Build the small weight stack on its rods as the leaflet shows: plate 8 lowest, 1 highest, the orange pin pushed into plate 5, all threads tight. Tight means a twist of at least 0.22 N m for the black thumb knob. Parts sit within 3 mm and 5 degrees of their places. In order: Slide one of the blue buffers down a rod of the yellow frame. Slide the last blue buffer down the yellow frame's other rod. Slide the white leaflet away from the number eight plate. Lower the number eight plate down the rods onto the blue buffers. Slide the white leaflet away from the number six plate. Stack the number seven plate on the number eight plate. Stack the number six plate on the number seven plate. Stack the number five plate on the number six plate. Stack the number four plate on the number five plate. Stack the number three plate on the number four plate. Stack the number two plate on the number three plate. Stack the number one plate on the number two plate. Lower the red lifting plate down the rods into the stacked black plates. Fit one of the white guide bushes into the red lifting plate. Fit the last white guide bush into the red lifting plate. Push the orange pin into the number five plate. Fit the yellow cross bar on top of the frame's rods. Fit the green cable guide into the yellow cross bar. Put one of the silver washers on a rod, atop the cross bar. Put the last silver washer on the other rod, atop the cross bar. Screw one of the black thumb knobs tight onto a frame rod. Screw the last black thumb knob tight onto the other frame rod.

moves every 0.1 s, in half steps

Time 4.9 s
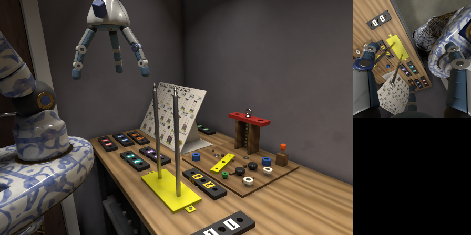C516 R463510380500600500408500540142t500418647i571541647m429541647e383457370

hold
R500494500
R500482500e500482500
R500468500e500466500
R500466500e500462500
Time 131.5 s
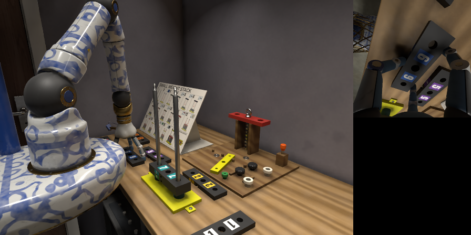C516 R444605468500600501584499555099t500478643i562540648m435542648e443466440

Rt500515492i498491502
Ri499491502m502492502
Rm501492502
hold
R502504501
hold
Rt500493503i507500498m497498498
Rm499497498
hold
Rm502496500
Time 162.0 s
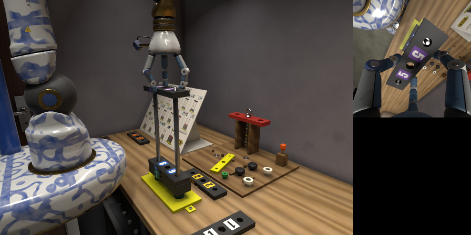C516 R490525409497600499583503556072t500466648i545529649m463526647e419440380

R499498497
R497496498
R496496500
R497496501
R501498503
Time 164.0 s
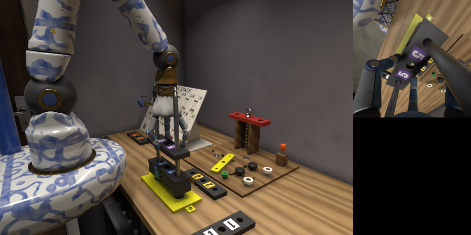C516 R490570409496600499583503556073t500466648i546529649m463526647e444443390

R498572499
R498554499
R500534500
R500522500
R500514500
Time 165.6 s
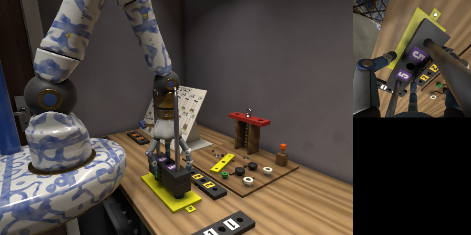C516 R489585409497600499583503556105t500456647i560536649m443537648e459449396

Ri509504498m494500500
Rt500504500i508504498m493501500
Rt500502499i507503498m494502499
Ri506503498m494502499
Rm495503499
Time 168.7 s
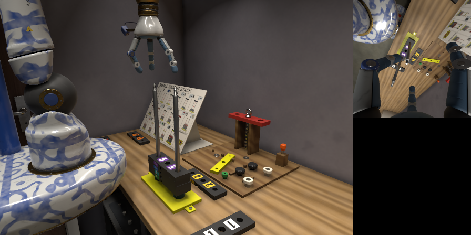C516 R478513427497600500583502555119t500465646i573542646m427542645e415440379

R508542594502502501500e570496531
R500556619
R483574640503502502500
R459588655e566516592
R435602662e550528610
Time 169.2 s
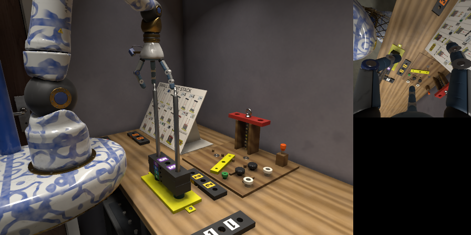C516 R473532464496600500584504554119t500465646i573542646m427542645e435441395

R407616661503502499500e527538624
R382626651e504548629
R361632633502502497500e479558630
R347634609e458564619
R347628582504500498500e440564602
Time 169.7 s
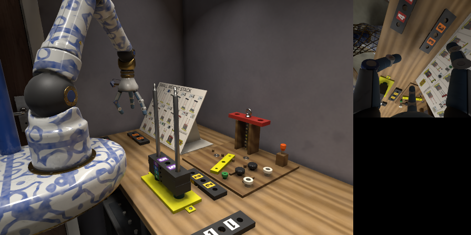C516 R439567498497600498585504553119t500465646i573542646m427542645e434456430

R354618556505500496500
R368608537
R390586520504500498500
R419564509
R448542501503498499500
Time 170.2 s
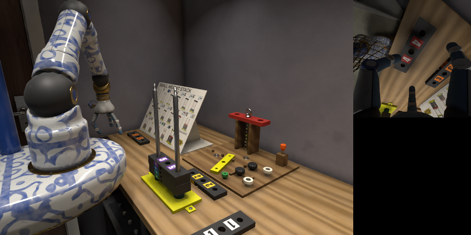C516 R410590505500600499585501553119t500465646i573542646m427542645e418471447

R477518500
hold
hold
hold
hold
Rt500486502i500499500m501500500
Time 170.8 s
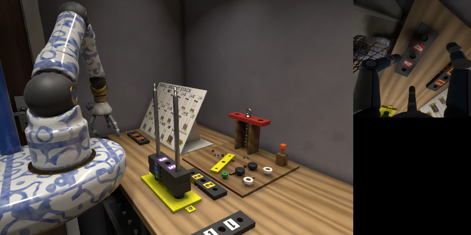C516 R409591505500600500585500553120t500465646i573542646m427542645e416472447

Rt500473503i499499501m501499501
Rt500467502m501499501
Rt500472500m501499501
hold
Rt500492499i499500500
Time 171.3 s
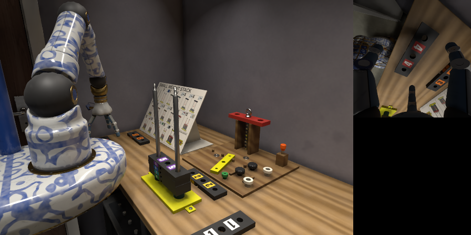C516 R409591505500600500585500553142t500424648i572541647m428541647e416472447

Rt500495499m501500500
Rt500495499
hold
Rt500499498i502501499m498501499
Rt500511503
Rt500518505
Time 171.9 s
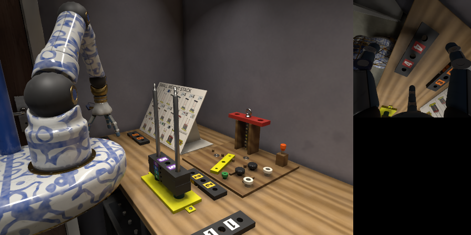C516 R409591505500600500585500553142t500421647i572542646m428542646e416472447

Rt500519505
Rt500513503
Rt500508501
Rt500505500
Rt500504500
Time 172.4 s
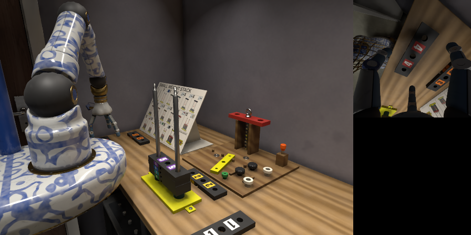C516 R409591505500600500585500553134t500443652i573542646m428542646e416472447

Rt500504499
Rt500504499
Rt500504499
Rt500505499
Rt500505499
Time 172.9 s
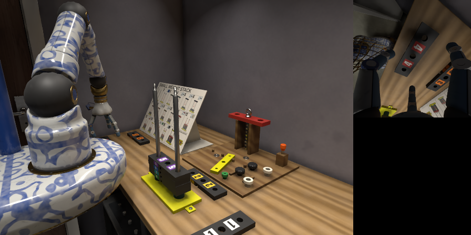C516 R409591505500600500585500553129t500451651i573542646m428542646e416472447

R500504500t500505499
R501512498t500505499
R501524498t500505498
R501540498501502498500t500505498
R500550500t500505498
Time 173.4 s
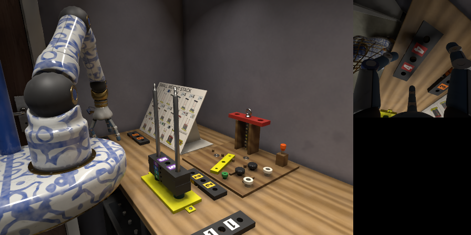C516 R409598505500600500585500552123t500459648i573542646m428542646e416475450

R500546500t500505498
R500536500t500505498
R500526500t500505498
R501518498
Rt500501499
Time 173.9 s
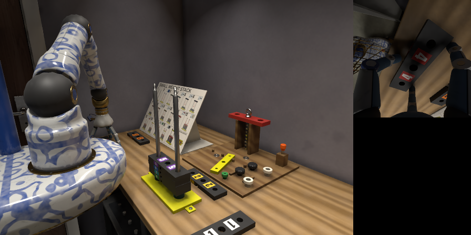C516 R409606505500600500585500552119t500466645i573542646m428542646e415480453

Rt500502498
Rt500504497
Rt500505497
Rt500502499
R500500500t500497502m499501499
R500502500t500495503m498501499
R500504500t500496503
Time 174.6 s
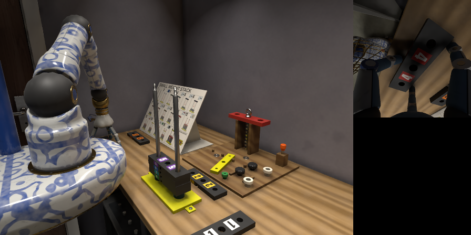C516 R409606505500600500585499552118t500468644i573542646m426543645e415480453

Rt500495503
Rt500495503m501500500
hold
Rt500495502
Rt500498501i498499501m502498502
Rt500499500i495497501m506496502
